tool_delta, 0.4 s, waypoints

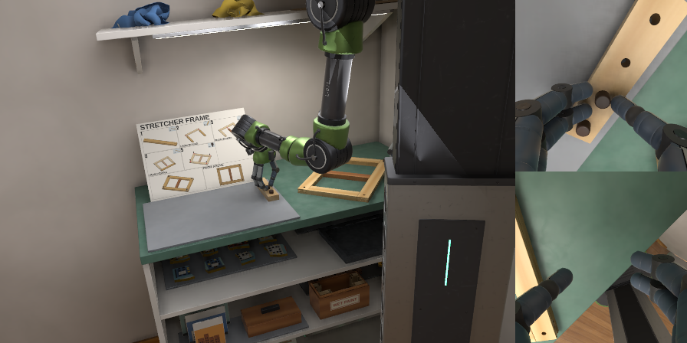R 475 575 1376, 6 100 -3, 88 -7 -46, 55, tips 0 -36 145, 12 36 147, -12 36 147. L -19 616 1387, 0 100 0, 74 0 67, 17, tips 0 18 145, 12 -16 146, -12 -15 146. Base. Camera 662, -3 38 93, 100 9 0

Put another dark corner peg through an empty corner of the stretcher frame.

R500500500500500500499t500500500i500500500m500500500 L500503501500500500488t500494500i500505500m500505500 B500500500
